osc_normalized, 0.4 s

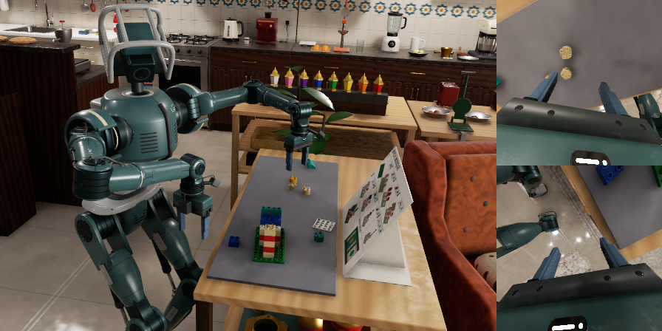R 354 -129 86, 0 0 -100, 100 0 0, 75. L 427 401 137, 0 -1 -100, -22 -98 1, 78. Base. Camera 1108 -1067 811, -48 79 -39, 85 53 3

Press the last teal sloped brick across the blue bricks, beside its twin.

[0.000, 0.000, 0.000, 0.000, 0.000, 0.000, -0.36, -0.135, 0.590, -0.070, 0.002, -0.001, 0.412, -0.42, 0.000, 0.000, 0.000]
